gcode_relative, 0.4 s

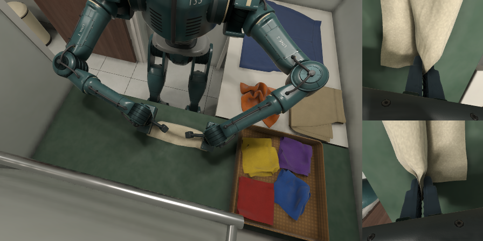R 395 -54 811, -23 3 -97, 97 -12 -23, 5. L 421 203 810, -23 3 -97, -96 12 24, 4. Base. Camera 637 89 1530, -36 -2 -93, -17 99 5

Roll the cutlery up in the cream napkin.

T1 G91 G1 X-0.7 Y-0.4 Z2.5 A1.4 B10.0 C0.1 S5.0
T2 G91 G1 X0.2 Y0.4 Z2.6 A1.4 B10.1 C0.2 S4.4
